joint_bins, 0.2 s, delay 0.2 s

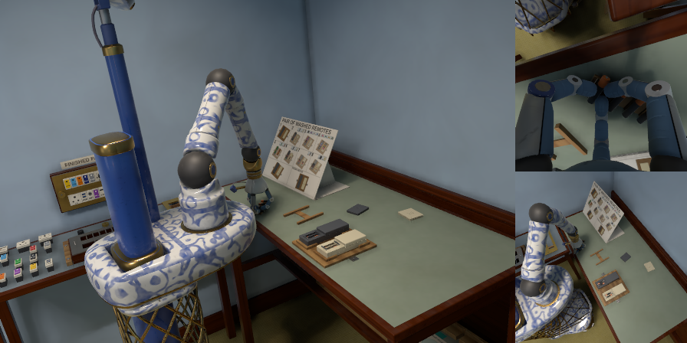R joints -39 46 -4 114 8 20 -8, 393 243 8, 0 1 -100, 80 60 0, 11, tips 0 -15 132, 11 7 132, -11 7 132. Torso joints 584. Base. Camera -424 -1153 760, 48 81 -34, 83 -55 -13

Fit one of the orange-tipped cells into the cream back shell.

128 128 128 128 128 128 128 0 128 129 127 128 128 128 128 128 128 128 128 128 128
